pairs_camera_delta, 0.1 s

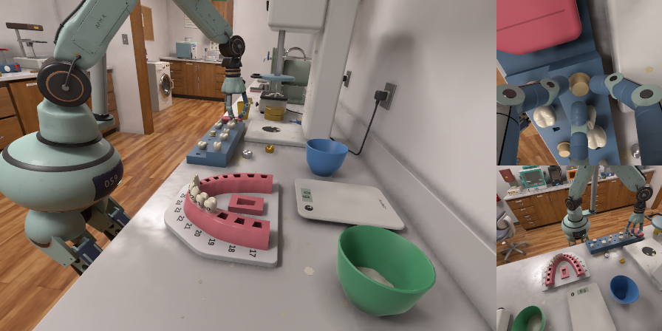R -54 -204 993, 2 90 43, 62 32 -71, 24, tips 0 -20 146, 18 10 146, -17 10 146. Base. Camera 326, 7 -90 -43

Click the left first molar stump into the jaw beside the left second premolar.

position x=-1 y=+9 z=+4 rotation rx=+0.1 ry=+0.1 rz=+0.1 grip=-1 thumb thumb_x=+0 thumb_y=+0 thumb_z=+0 index index_x=+0 index_y=+0 index_z=+0 middle middle_x=+0 middle_y=+0 middle_z=+0
